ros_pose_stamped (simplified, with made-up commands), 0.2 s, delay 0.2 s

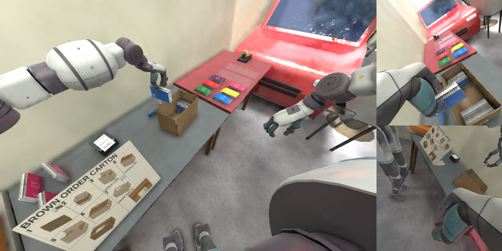R 348 -529 272, -7 -24 -97, 36 90 -25, 37, tips 21 29 153, 29 86 154, 6 86 154. L 776 -17 325, -3 3 -100, -69 72 4, 25, tips 22 -36 153, 30 -81 154, 6 -81 154. Base. Head -14 52. Camera 117 -19 771, 60 -15 -78, -25 -97 0
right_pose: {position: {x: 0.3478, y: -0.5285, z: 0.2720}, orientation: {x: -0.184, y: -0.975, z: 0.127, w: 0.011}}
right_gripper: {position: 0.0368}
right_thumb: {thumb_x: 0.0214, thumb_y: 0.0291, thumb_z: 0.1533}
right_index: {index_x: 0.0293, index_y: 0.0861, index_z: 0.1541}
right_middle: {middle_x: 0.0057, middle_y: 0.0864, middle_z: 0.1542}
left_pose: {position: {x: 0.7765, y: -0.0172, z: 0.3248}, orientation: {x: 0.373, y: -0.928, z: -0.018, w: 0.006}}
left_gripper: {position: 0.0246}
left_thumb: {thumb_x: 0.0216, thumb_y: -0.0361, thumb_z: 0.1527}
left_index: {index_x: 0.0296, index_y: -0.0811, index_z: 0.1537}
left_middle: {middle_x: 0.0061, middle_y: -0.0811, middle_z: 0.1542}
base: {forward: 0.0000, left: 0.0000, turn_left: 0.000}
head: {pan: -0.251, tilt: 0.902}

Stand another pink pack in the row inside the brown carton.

right_pose: {position: {x: 0.3470, y: -0.5284, z: 0.2715}, orientation: {x: -0.184, y: -0.975, z: 0.127, w: 0.011}}
right_gripper: {position: 0.0367}
right_thumb: {thumb_x: 0.0217, thumb_y: 0.0294, thumb_z: 0.1533}
right_index: {index_x: 0.0293, index_y: 0.0862, index_z: 0.1541}
right_middle: {middle_x: 0.0057, middle_y: 0.0865, middle_z: 0.1541}
left_pose: {position: {x: 0.7605, y: -0.0996, z: 0.3037}, orientation: {x: 0.352, y: -0.936, z: -0.025, w: 0.007}}
left_gripper: {position: 0.0098}
left_thumb: {thumb_x: 0.0226, thumb_y: -0.0542, thumb_z: 0.1473}
left_index: {index_x: 0.0294, index_y: -0.0698, index_z: 0.1505}
left_middle: {middle_x: 0.0064, middle_y: -0.0726, middle_z: 0.1512}
base: {forward: 0.0000, left: -0.0001, turn_left: 0.000}
head: {pan: -0.253, tilt: 0.902}
